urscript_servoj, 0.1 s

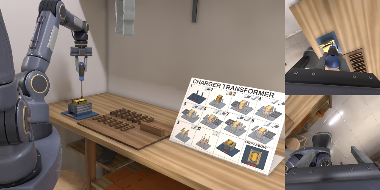R joints -92 14 -98 69 -6 111 -9, 346 -278 481, 0 0 -100, 0 -100 0, 110. L joints 43 18 -28 67 1 79 29, 249 660 245, 0 -2 -100, 99 14 -1, 31. Torso joints 526. Base. Camera 260 -889 493, 20 95 -25, 98 -20 3
servoj([-1.6107, 0.2461, -1.7182, 1.2017, -0.1113, 1.9367, -0.1492]) # right
rq_move(0) # right
servoj([0.7558, 0.3162, -0.4835, 1.1729, 0.0259, 1.3785, 0.5141]) # left
rq_move(182) # left
set_torso([0.526])
set_base([0.000, 0.000, 0.0000])

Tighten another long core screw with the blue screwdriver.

servoj([-1.6090, 0.2462, -1.7167, 1.1999, -0.1112, 1.9383, -0.1495]) # right
servoj([0.7263, 0.3114, -0.5306, 1.1861, 0.0563, 1.3636, 1.0096]) # left
rq_move(204) # left
set_base([0.000, 0.000, 0.0002])
